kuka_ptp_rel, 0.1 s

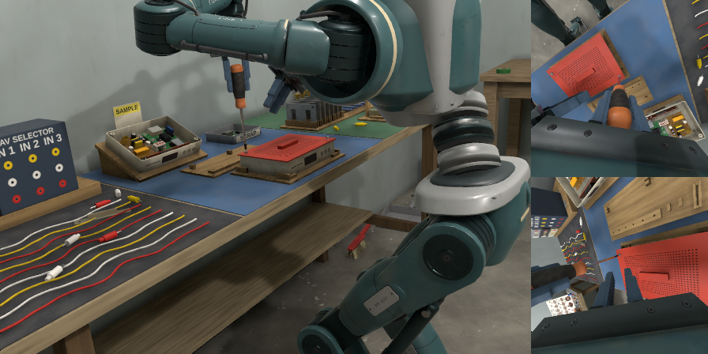R joints 91 46 -90 126 -94 48 -94, 388 -11 146, 17 65 -74, -1 -75 -66, 19. L joints 102 29 -83 104 -76 99 -147, 410 79 209, -1 -1 -100, 68 73 -2, 29. Torso joints 291. Base. Camera -387 975 376, 60 -73 -31, -79 -61 -8

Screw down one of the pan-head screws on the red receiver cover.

L: PTP_REL {A1 1.01, A2 -0.10, A3 -1.29, A4 -0.05, A5 0.52, A6 -0.90, A7 12.67}
L: GRIP(0.0)
